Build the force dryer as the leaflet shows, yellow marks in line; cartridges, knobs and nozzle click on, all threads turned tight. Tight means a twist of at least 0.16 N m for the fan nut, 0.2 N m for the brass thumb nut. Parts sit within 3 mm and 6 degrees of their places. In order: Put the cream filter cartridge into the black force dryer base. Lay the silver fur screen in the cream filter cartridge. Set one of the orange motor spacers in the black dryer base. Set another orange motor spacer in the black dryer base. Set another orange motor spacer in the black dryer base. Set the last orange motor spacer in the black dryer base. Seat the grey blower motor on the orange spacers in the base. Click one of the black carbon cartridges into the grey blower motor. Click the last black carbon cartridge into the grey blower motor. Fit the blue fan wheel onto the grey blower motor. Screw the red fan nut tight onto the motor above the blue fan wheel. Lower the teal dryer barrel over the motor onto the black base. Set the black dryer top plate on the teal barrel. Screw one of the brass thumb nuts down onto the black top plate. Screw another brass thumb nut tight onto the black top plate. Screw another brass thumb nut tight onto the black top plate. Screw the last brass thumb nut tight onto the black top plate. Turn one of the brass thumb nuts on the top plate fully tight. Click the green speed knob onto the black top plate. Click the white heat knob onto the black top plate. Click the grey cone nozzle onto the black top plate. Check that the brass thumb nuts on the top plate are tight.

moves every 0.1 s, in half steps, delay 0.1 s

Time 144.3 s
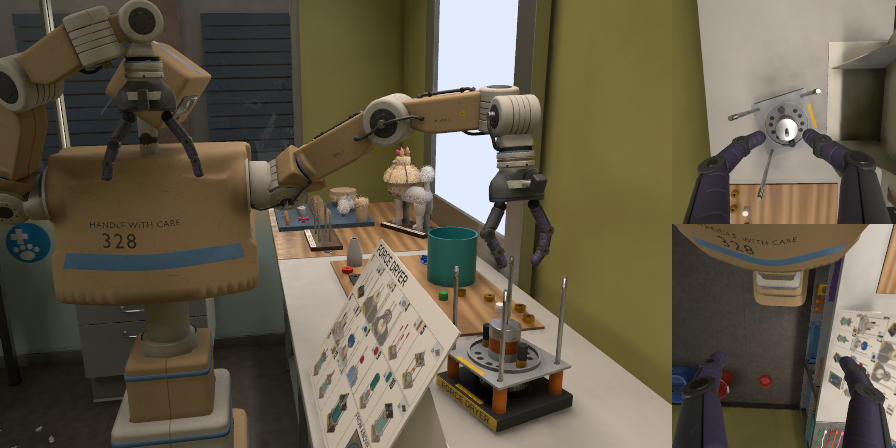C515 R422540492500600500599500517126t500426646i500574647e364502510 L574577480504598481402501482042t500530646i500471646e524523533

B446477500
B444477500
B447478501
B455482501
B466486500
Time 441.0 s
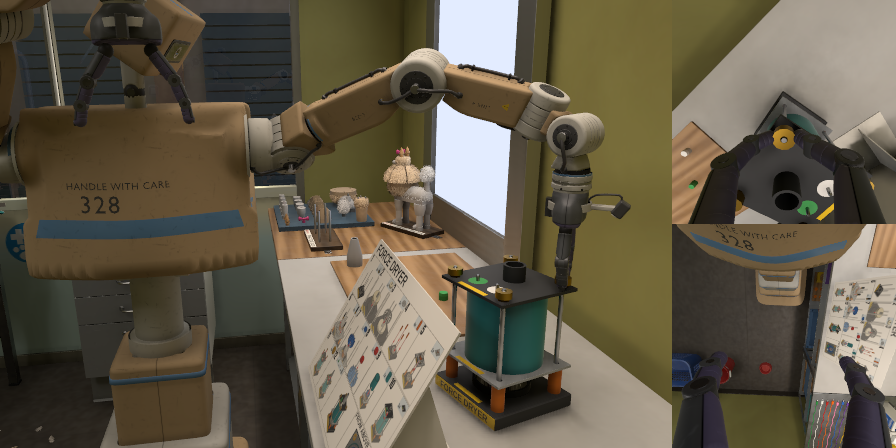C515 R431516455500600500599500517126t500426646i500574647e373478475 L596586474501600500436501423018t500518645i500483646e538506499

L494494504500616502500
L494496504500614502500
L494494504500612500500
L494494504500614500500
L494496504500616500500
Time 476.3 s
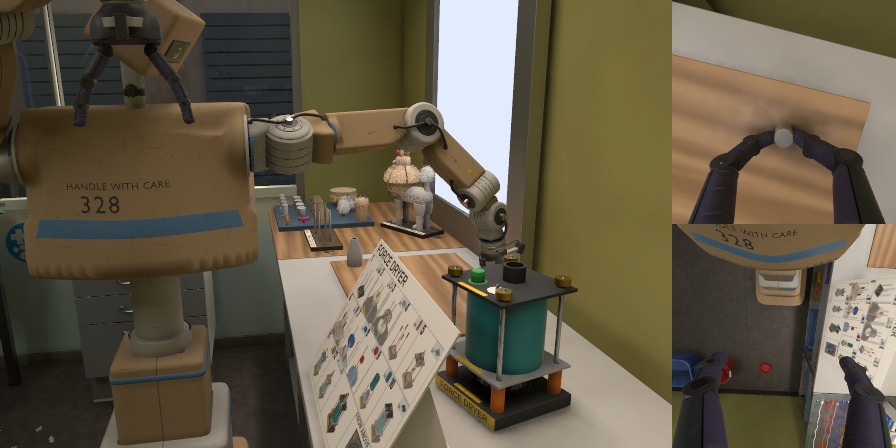C515 R431516455500600500599500517126t500426646i500574647e373478474 L600639571519598509543500410017t500517645i500483646e544531559

L490434488
L485416470500494500500
L481412449500492500500
L478414435500490500500
L476416431498490502500
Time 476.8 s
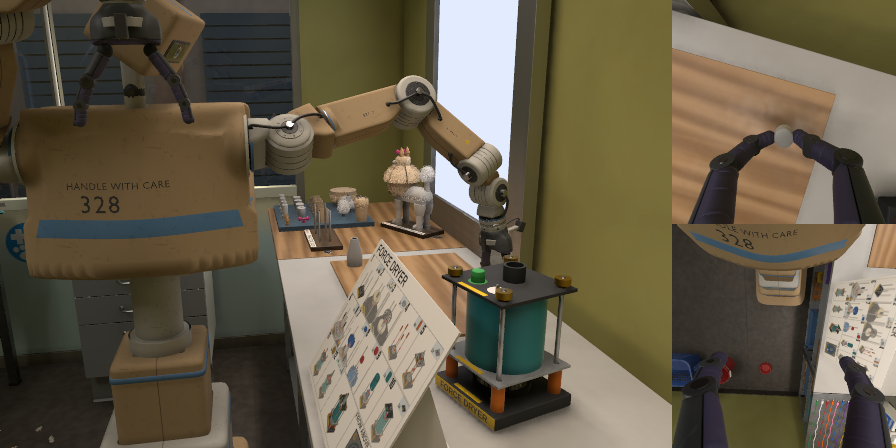C515 R431516455500600500599500517126t500426646i500574647e373479474 L596620561519598511548500412017t500517645i500483646e540515562

L476418431498490502500
L474418431500490502500e488464492
L474418431500488502500
L476420433498488502500
L474420429498488500500
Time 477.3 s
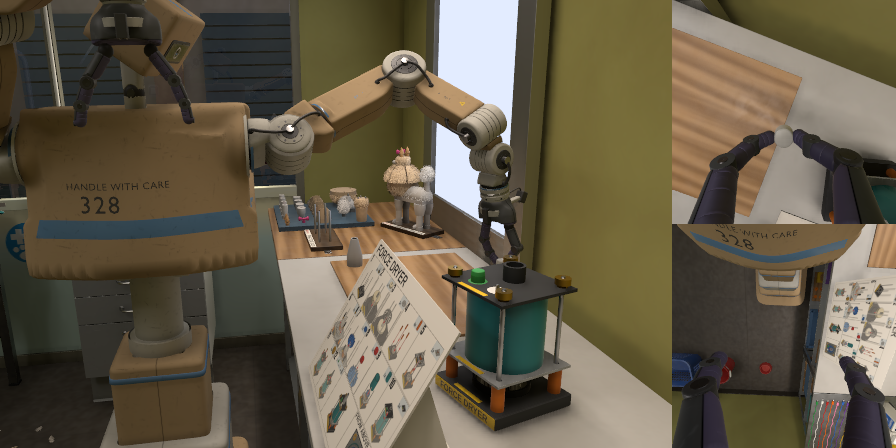C515 R431516455500600500599500517126t500426646i500574647e374479474 L591599543517598512555500417017t500517645i500483646e536504559

L472422425500488500500
L472428423500488502500
L472434419500488502500e502466444
L472442417498486500500e496458432
L467448411498486500500e494458424
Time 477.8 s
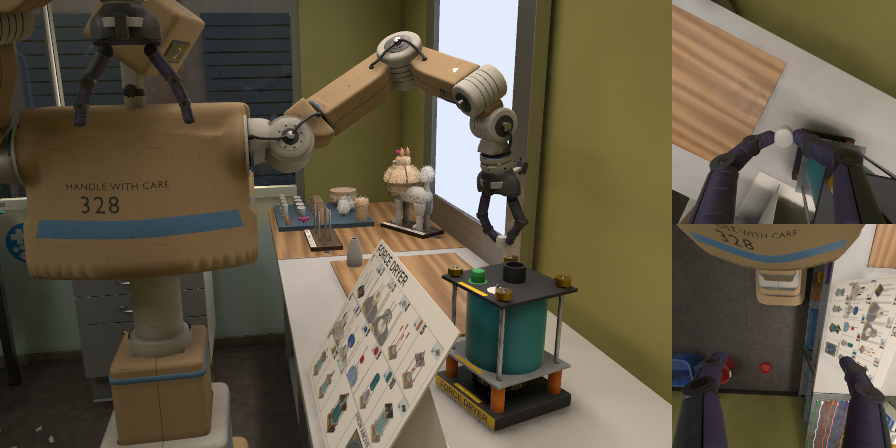C515 R431516455500600500599500517126t500426646i500574647e374479474 L584581522516598514564500424017t500517645i500483646e535494548

L465456405498486502500
L467464403500486502500
L467478403498486500500
L467488399498486500500
L465494399498484500500
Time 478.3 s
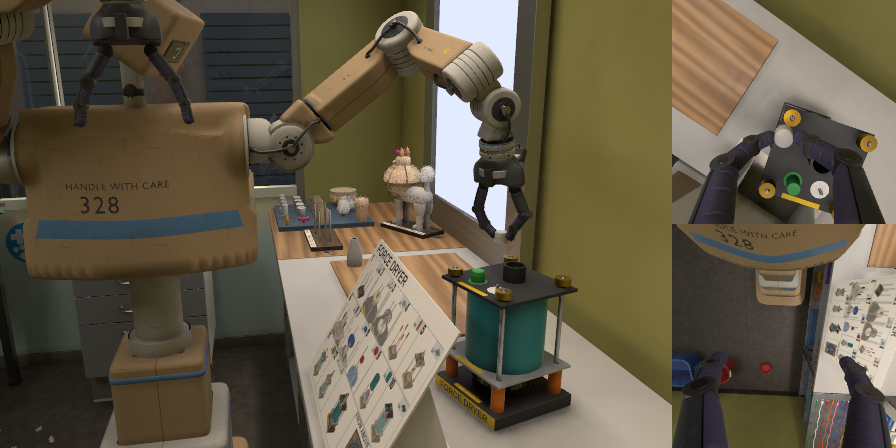C515 R431516455500600500599500517126t500426646i500574647e374478474 L576574496514598516574500433017t500517645i500483646e534489527

L465498401498484500500
L465500399498486500500
L467508409498486500500
L476524435498490500500
L485536466
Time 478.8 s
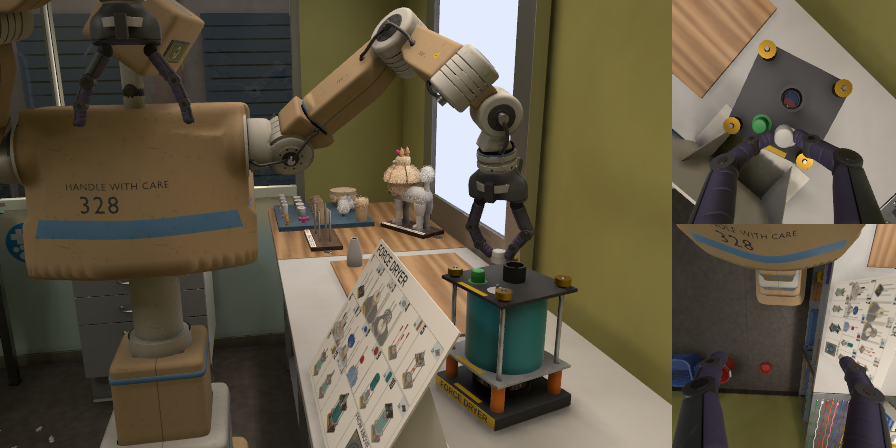C515 R431516455500600500599500517126t500426646i500574647e374478475 L568577472512598518582500443017t500517645i500483646e531491505

L494526490
hold
L498498504
hold
hold
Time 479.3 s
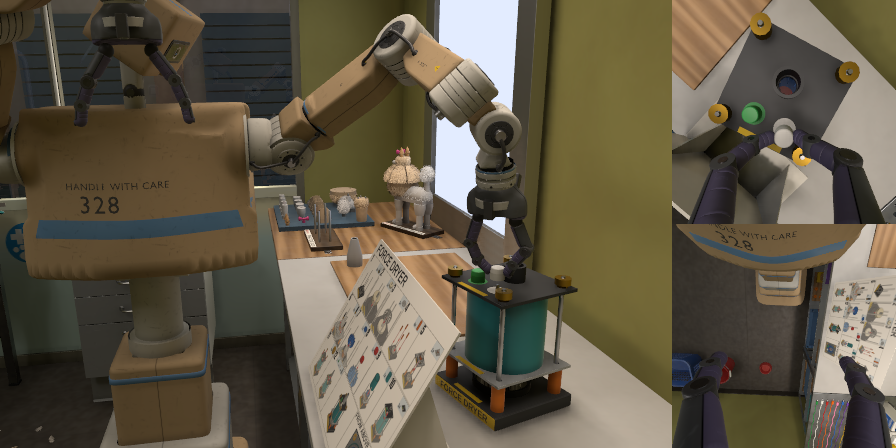C515 R431516456500600500599500517126t500426646i500574647e373478475 L567580470512598517582500443017t500517645i500483646e532493504

hold
hold
hold
L498496504
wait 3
L498506502500498502500
L498514502
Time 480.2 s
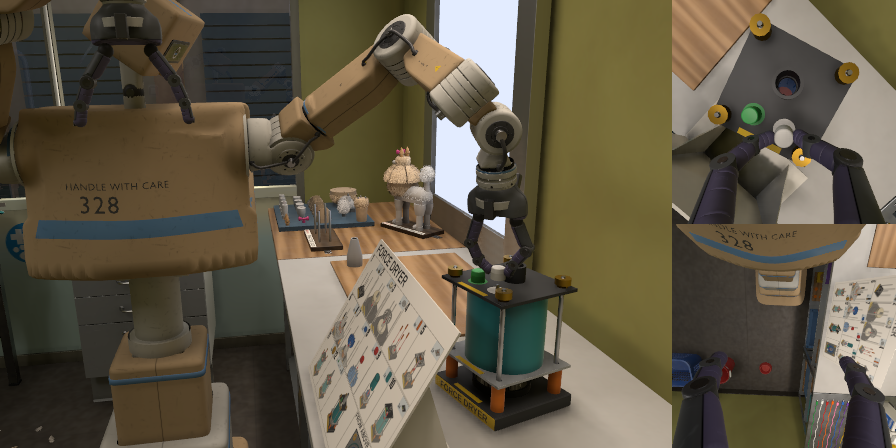C515 R431516455500600500599500517126t500426646i500574647e374478474 L568580470512598517582500443017t500517645i500483646e532494504

L496518502
L496514502
L496508502
hold
hold
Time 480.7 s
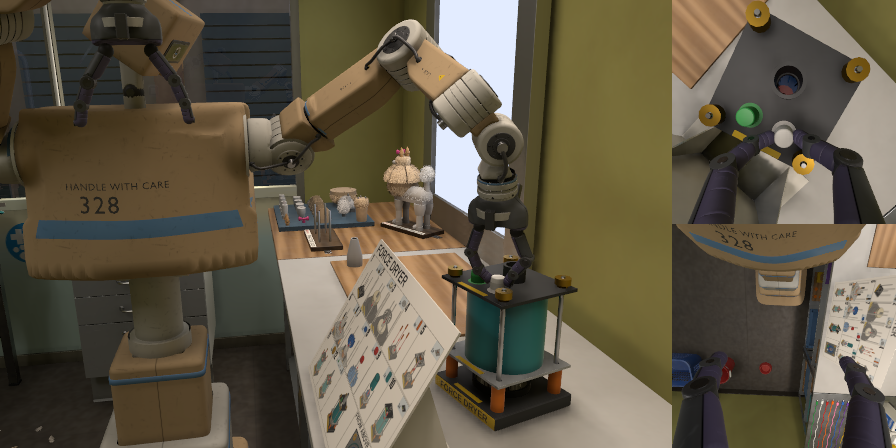C515 R431516455500600500599500517126t500426646i500574647e373478474 L568585470511598518582501443017t500517645i500483646e534495503

hold
L498504502t500477489i500533483
L498512502t500467480i500545469
L496518502t500466480i500546468
L496522502t500467480
L498522504i500547468
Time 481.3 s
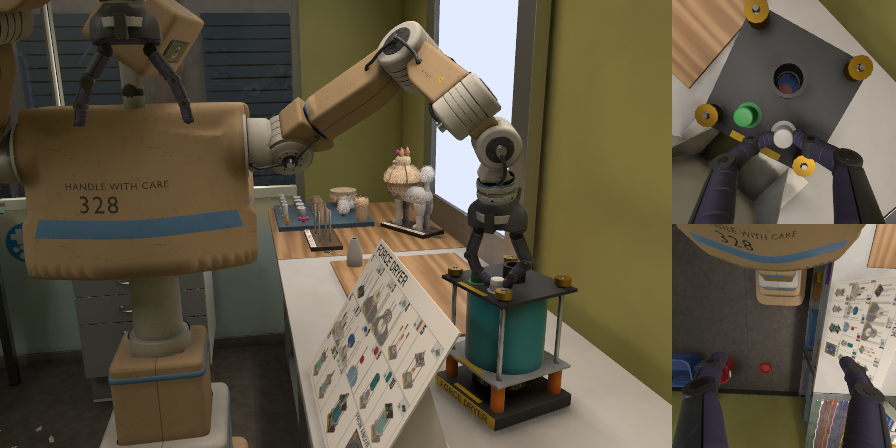C515 R430516456500600500599500517126t500426646i500574647e374478474 L568586470512598517582500443016t500516645i500483645e534496503

hold
hold
hold
hold
L496506504
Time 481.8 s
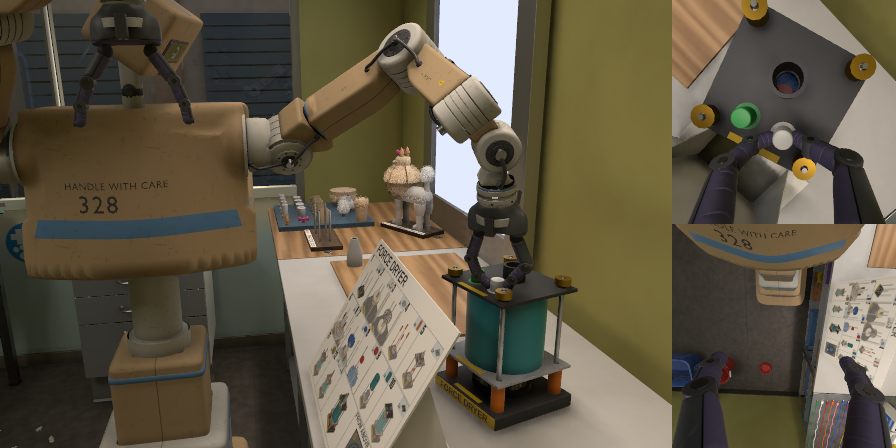C515 R431516456500600500599500517126t500426646i500574647e374479474 L568587470511598517582500443015t500515644i500483645e534497503

L496500502
L496494502
L496488502
L494488504
Lt500469482i500548466
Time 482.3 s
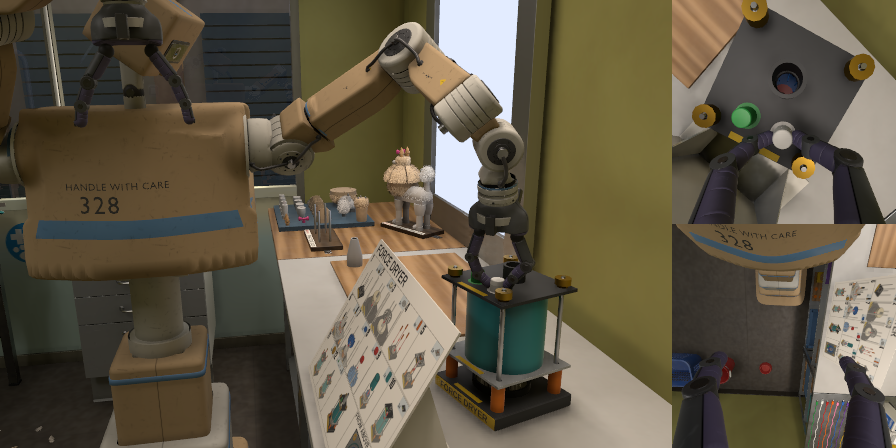C515 R431516455500600500599500517126t500426646i500574647e374478474 L568586470511598518582501443016t500515644i500483646e534496503

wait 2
L496496502t500482492i500527487
L498498502t500499500i500500501
Lt500502500i500498500
Lt500504500i500496500
Lt500503499i500497499
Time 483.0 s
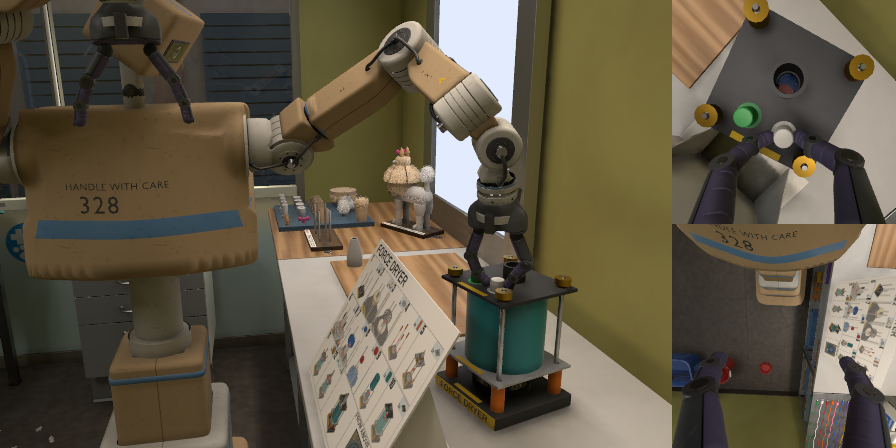C515 R431516455500600500599500517126t500426646i500574647e373478475 L568586470511598518582501443022t500519645i500481647e534496503

L498494502i500497500
L496474502t500501500i500497500
L496454502t500507501i500493500
L496448502t500518501i500483500
L496456502t500517501i500484500e490492490
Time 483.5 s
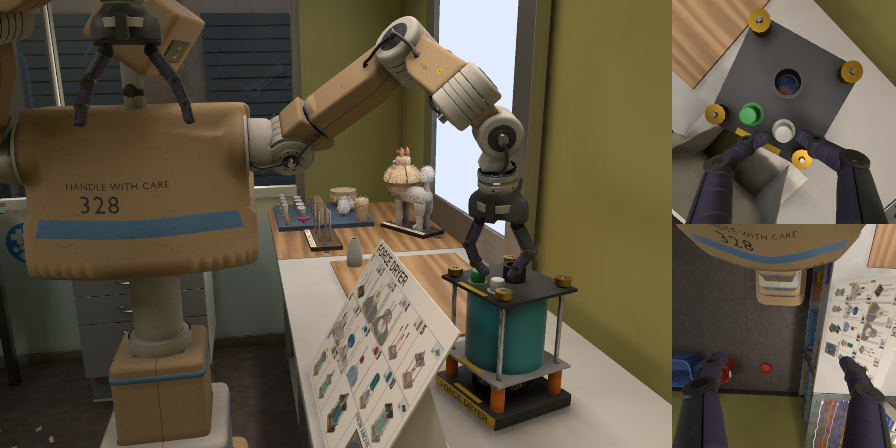C515 R431516455500600500599500517126t500426646i500574647e373478474 L568579470511598517582501443038t500528646i500473646e532493504

L498472502t500512500
Lt500505500
hold
L496498502
hold
hold
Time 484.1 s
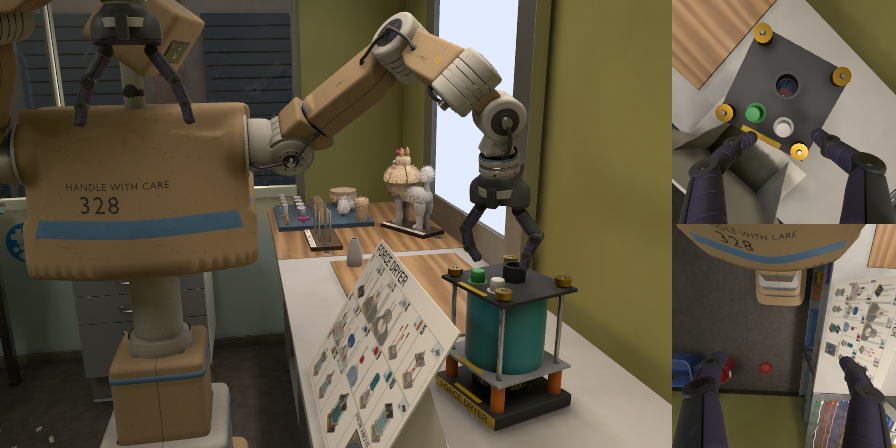C515 R431516455500600500599500517126t500426646i500574647e374479474 L568576470511598517582501443062t500540646i500461646e531492504

B499500500
B492495500
B480488500
B466480501
B457474501
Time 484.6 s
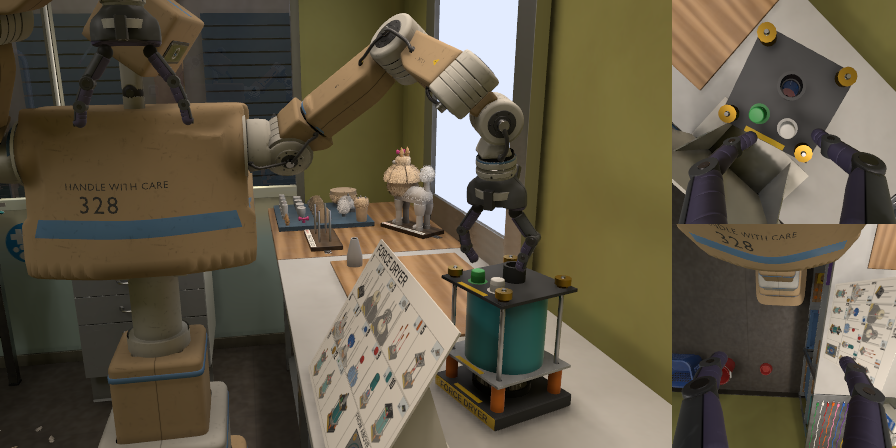C515 R428516459499600500599501517126t500426646i500574647e367478482 L564577474511598518582501443062t500540646i500461646e525492512

B453471501
B456474500
B463478500
B474484500
B488493500
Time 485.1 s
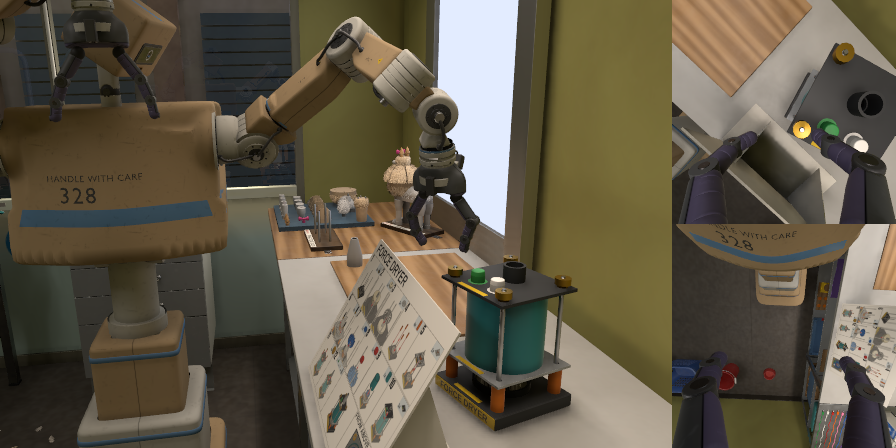C515 R410516480500600500599500517126t500426646i500574647e353479499 L547576495511598517583501443062t500540646i500461646e510493528

hold
hold
hold
hold
hold
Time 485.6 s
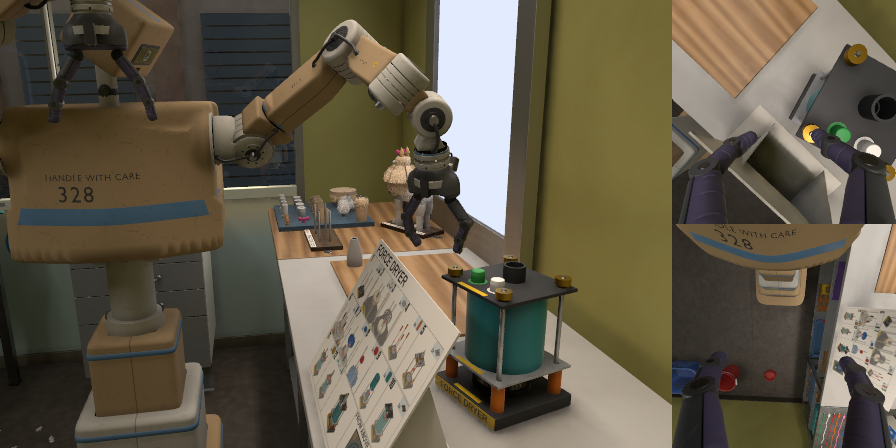C515 R410516480500600500599500517126t500426646i500574647e352478500 L546577496511598518582501443062t500540646i500461646e509492530

hold
hold
hold
hold
hold
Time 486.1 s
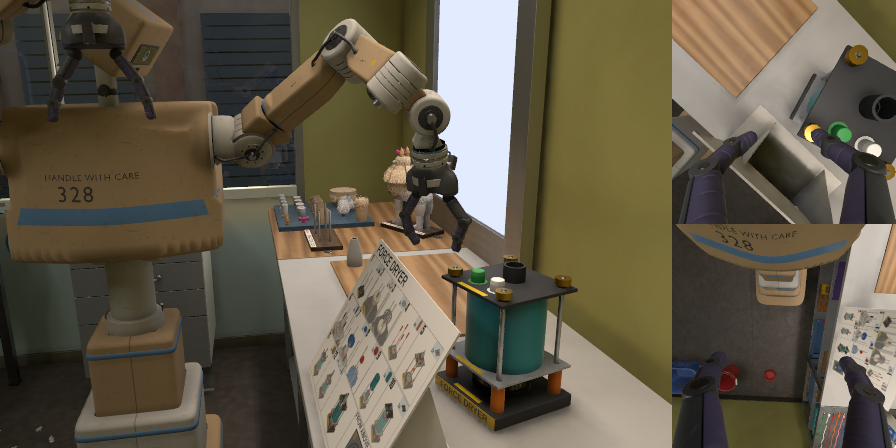C515 R409516481500600500599500517126t500426646i500574647e352479500 L546576496511598518582501443062t500540646i500461646e509492529

L497502534500492500500
L498510568500482500500e519498554
L499516596500476500500e522496577
L497518608500474500500e516494584
L497520612500472500500e512498584
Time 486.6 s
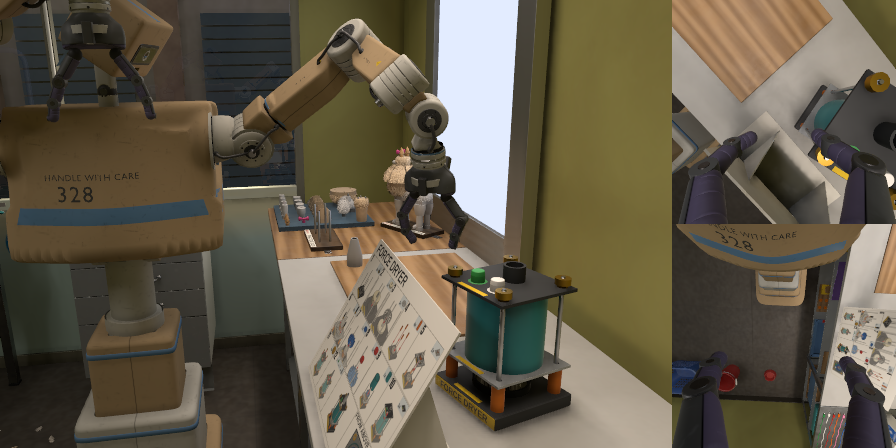C515 R409516481500600500599500517126t500426646i500574647e352478500 L546579510509598518589501454062t500540646i500461646e513491545

L495518612500470500500e504498580
L495518612502470500500e500502578
L497518610502472498500e500506574
L497520612502472500500e496510574
L497520614502470500500e492510570
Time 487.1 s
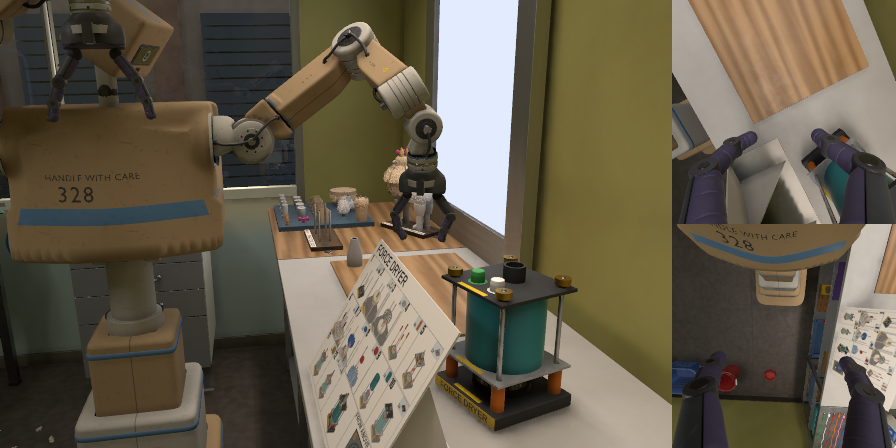C515 R409516481500600500599500517126t500426646i500574647e352479500 L546585539504598519598500479062t500540646i500461646e513492567

L495520614502470500500e486510568
L493518610502472500500e484512566
L489520612502472500500
L485520612502470500500
L483518610502472498500
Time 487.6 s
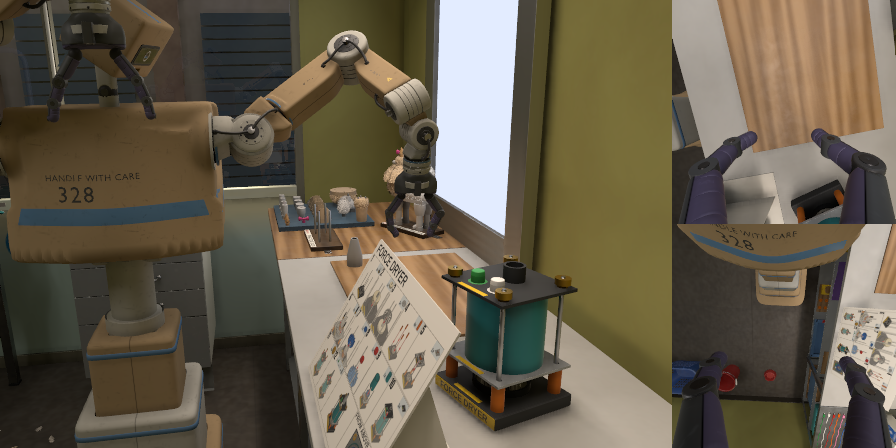C515 R409516481500600500599500517126t500426646i500574647e352479500 L544591568498598520600501506062t500540646i500461646e508494585

L481518609500472498500
L477518611500470500500
L475520611502470500500
L471520609502472500500
L469518607502472498500
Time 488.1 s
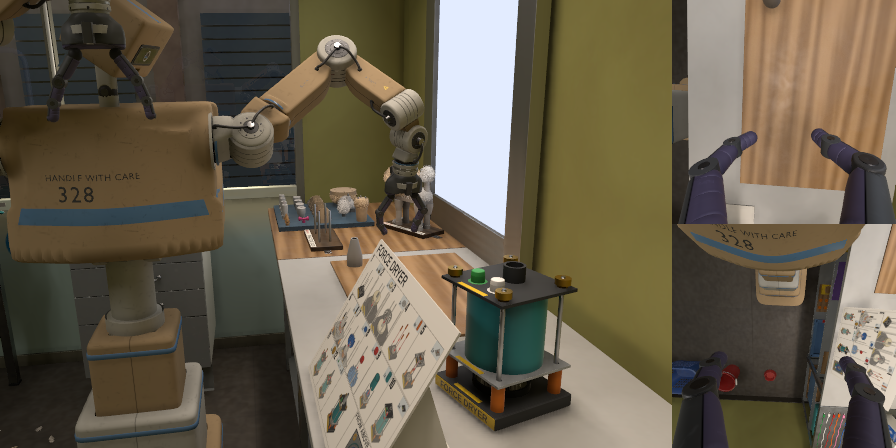C515 R409516481500600500599500517126t500426646i500574647e352479499 L539597597493598519595501532062t500540646i500461646e500496598

L465518605502472498500
L463520605500472500500
L461520607500470500500
L461518603502472500500
L459520605502472500500
